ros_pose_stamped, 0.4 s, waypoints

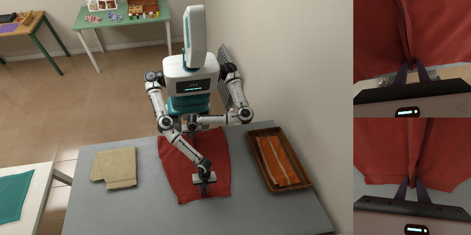R 658 -12 18, 31 0 -95, 1 100 0, 27. L 260 -26 16, -13 0 -99, -1 -100 0, 29. Base. Camera 872 -157 1143, -58 4 -82, 12 99 -4
right_pose: {position: {x: 0.6580, y: -0.0124, z: 0.0182}, orientation: {x: 0.005, y: 0.987, z: 0.001, w: 0.158}}
right_gripper: {position: 0.0275}
left_pose: {position: {x: 0.2599, y: -0.0265, z: 0.0157}, orientation: {x: 0.998, y: -0.006, z: -0.066, w: 0.001}}
left_gripper: {position: 0.0293}
base: {forward: 0.0000, left: 0.0000, turn_left: 0.000}

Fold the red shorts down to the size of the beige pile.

right_pose: {position: {x: 0.6579, y: -0.0124, z: 0.0162}, orientation: {x: 0.005, y: 0.988, z: 0.001, w: 0.156}}
right_gripper: {position: 0.0225}
left_pose: {position: {x: 0.2591, y: -0.0256, z: 0.0127}, orientation: {x: 0.998, y: -0.006, z: -0.068, w: 0.001}}
left_gripper: {position: 0.0223}
base: {forward: -0.0002, left: 0.0000, turn_left: 0.000}
